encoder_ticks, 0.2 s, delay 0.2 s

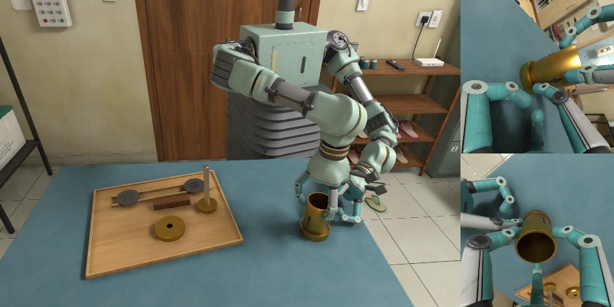R joints 104 23 -112 64 -101 97 -97, 622 -193 892, 0 0 -100, 24 -97 0, 60, tips 0 -40 146, 32 17 146, -34 20 146. L joints 51 11 -56 79 -114 43 -43, 604 -149 832, 32 -88 -34, 12 -32 94, 9, tips 0 0 146, 16 -9 108, -16 -9 108. Torso joints 266. Base. Camera 1060 -595 1402, -78 30 -55, 35 94 1
3234,2312,768,2778,903,3154,950,60,0,-40,146,32,17,146,-34,20,146,2633,2173,1408,2943,754,2536,1559,9,0,0,146,16,-9,108,-16,-9,108,266,0,0,2048

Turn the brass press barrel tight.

3212,2315,794,2775,875,3162,1523,43,0,-6,133,-8,-3,124,6,-4,124,2623,2164,1408,2918,773,2525,1528,9,0,0,147,16,-9,109,-16,-9,108,266,0,0,2048
